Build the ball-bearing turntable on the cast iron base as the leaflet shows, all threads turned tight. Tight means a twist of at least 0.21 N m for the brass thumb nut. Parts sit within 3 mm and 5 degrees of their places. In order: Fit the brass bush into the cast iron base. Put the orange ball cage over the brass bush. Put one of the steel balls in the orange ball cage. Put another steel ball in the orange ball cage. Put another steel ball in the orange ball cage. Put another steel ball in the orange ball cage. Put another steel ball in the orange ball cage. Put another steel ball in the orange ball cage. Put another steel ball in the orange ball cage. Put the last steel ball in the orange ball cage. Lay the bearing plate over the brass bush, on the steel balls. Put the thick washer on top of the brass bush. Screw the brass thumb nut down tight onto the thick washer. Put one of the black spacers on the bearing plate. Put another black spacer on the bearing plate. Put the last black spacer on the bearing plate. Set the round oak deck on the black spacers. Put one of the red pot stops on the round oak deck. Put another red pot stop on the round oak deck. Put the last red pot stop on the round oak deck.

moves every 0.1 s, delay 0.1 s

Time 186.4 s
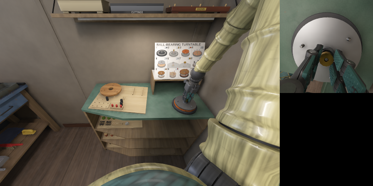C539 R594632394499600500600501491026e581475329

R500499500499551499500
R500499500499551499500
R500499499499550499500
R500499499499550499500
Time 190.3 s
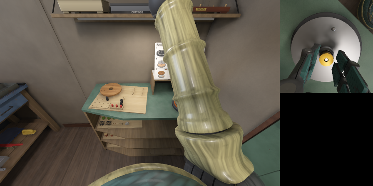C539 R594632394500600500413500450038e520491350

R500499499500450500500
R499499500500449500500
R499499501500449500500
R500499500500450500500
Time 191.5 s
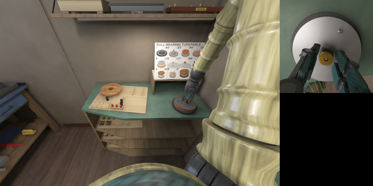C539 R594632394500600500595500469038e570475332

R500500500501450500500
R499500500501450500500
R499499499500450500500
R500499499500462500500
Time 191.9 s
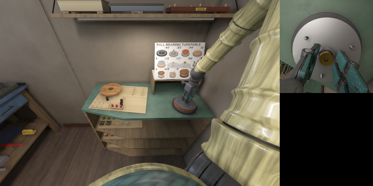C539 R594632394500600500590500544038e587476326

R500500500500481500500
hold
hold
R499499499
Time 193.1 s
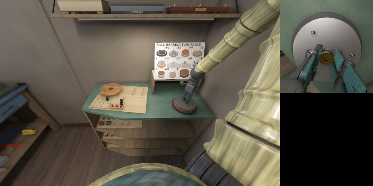C539 R594632394500600500580500560027e594477324

R499500500499553499500
R499500500499555499500
R500500500499555500500
R500500499499556500500
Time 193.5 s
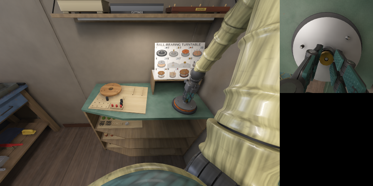C539 R594632394499600500599501485027e578475329

R500500499499555499500
R500500499499555499500
R500500499499555499500
R500500499499555499500
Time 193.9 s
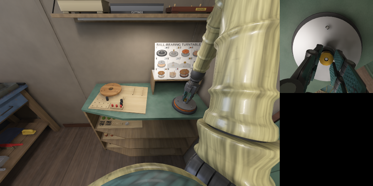C539 R594632394499600501555501417027e561475335

R500500499499555499500
R500500499498555499500
R500500499498555499500
R500500499499554499500
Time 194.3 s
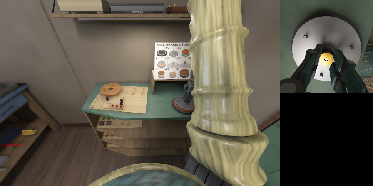C539 R594632394499600501475500403027e542479342

R500500499499554499500
R500500499499555500500
R500500499499555500500
R500500499499554499500
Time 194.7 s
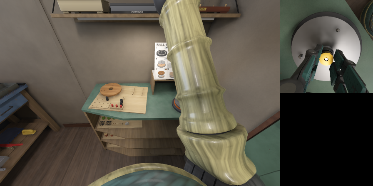C539 R593632394499600501411500454027e523488348

R500500499498554499500
R500500499499553500500
R500500499499541500500
R500500499499529499500
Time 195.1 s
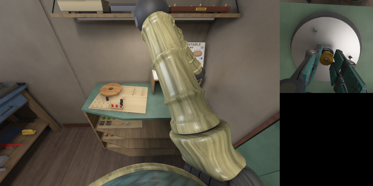C539 R593632394499600500405499530027e508500354

R500500499500524499500
R500500499500523499500
R500499500500500500500
hold
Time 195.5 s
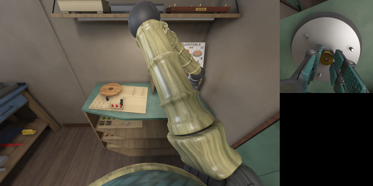C539 R593632394500600500418500558027e503506356

hold
hold
hold
R500499500500499500511
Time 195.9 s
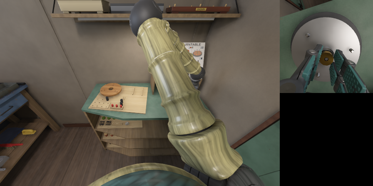C539 R593632394500600500415500552027e504505356

hold
hold
R499500499
R499500499500499500500
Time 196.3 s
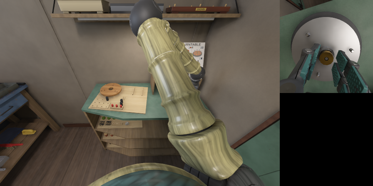C539 R593632394500600500414500552038e504504356

R499500500500485500500
R500499500500464500500e517482493
R500498499501452500500
R500499499501448500500
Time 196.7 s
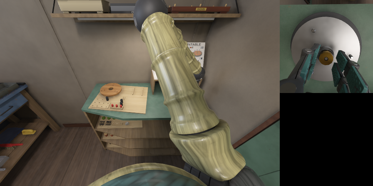C539 R593632394500600500402500518038e508501354

R499499500500447500500e531475488
R499499500500447500500
R499499500500447500500
R500498499501448500500
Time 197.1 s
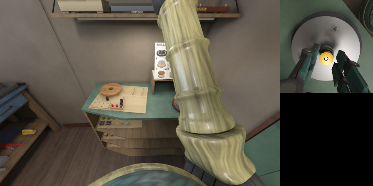C539 R593632394500600500419500442038e522489349

R500498499501448500500
R499499500500447500500
R499499501500447499500
R499499500501448499500
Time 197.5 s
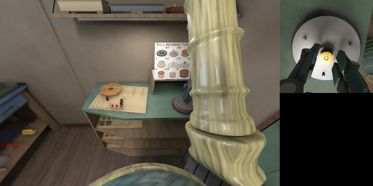C539 R593632394500600500485500401038e540480342

R499499499500462500500
R500499499500483500500
hold
hold
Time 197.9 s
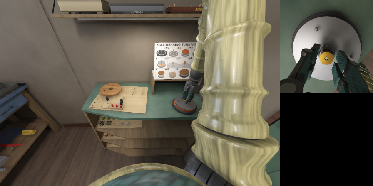C539 R593631394500600501530501405038e552476338

R499498500
R500494500500501500500
R499489500
R494485500
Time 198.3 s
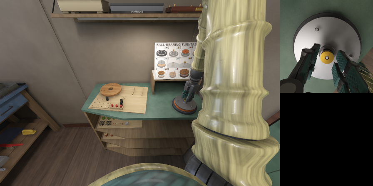C539 R593630394500600501529500404038e551476337

R489484500500499500500
R480486501500496500500
R471489502499493501500
R460493504499490500500
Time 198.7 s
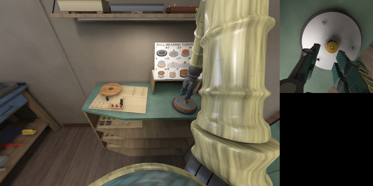C539 R587624395500600500533500406038e546473333

R452496505500488500497
R448499504500487500500
R447500504500486501500
R446501505501486501500
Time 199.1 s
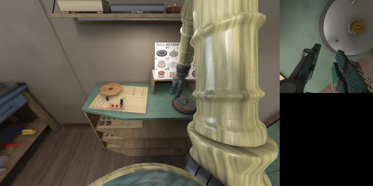C539 R566623397500600500550499413035e536471330

R446501505501487501500
R446501505500487501500
R446501505500486501500
R446501505500486501497
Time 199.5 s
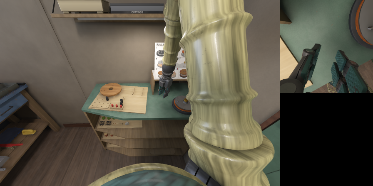C539 R543623399500600500567500425035e525471328

R446501505500487500500
R446501505500487500500
R446501505500486501500
R447501505500486501500
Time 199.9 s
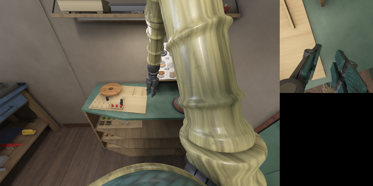C539 R519624401501600500581499441032e514473326

R447502505500487501500e477507498
R446502505500487501500e477508499
R446501505501486501500
R446501505501486501500
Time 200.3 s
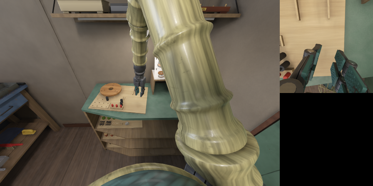C539 R495625403500600500591499459032e503476325

R447501505500487501500
R447501505500487501500
R446502505500486501500
R447501505500486500500
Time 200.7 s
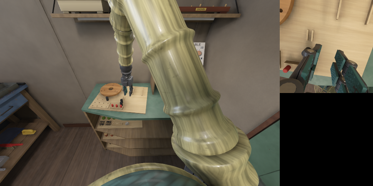C539 R472626405500600500598500478032e494480325

R447501506500487500500
R446502505500487501500
R447502505501487501500
R453503505501488501500
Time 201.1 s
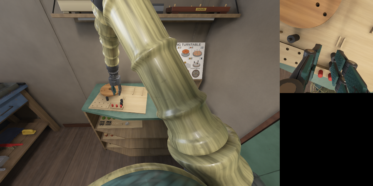C539 R448627407500600499600500499032e484487326

R457504504500489501500
R465505503500491501500
R473507502500493501500
R483508501500496500500
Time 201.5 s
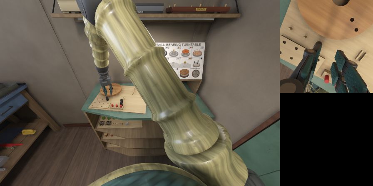C539 R431629408500600499599500514032e477494328

R490509501501498500500e497508506
R495506501
R499501500500500501500
hold
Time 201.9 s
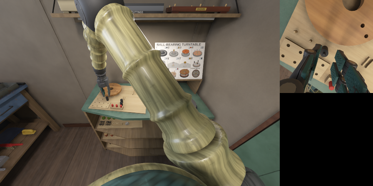C539 R427632409500600500599500517032e475497330

hold
R497507500
R495514500
R497519499
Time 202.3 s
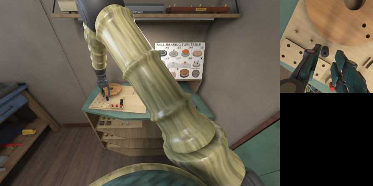C539 R426634409500600500599500517032e475498331

R499520499
R500517500
R500512500
R500506500
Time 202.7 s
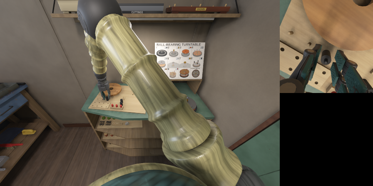C539 R425641409500600500599500517032e473502333

hold
hold
R500500500501500500468
hold
